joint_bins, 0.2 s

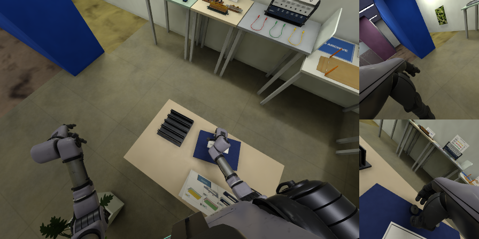R joints -20 4 83 -35 -43 68, 317 -365 844, -1 -1 -100, 71 -70 0, 38, tips 15 20 124, 23 73 125, 5 73 126, -11 40 66, -27 38 59. L joints 15 23 96 10 -68 27, 575 432 1112, 14 -6 -99, -92 -39 -10, 96, tips 15 12 123, 26 -105 124, 5 -106 125, -16 -106 122, -40 -102 103. Torso joints 679. Base. Camera 212 -21 1766, 34 -14 -93, -37 -93 0

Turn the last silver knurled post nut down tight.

121 142 139 188 156 35 101 128 128 128 128 128 128 128 128 128 128 128 128 128 128 128 128 128 128 128 128 128 255 128 128 128 128 128 128 128 128 128 128 128 128 128 128 128 128 128 128 128
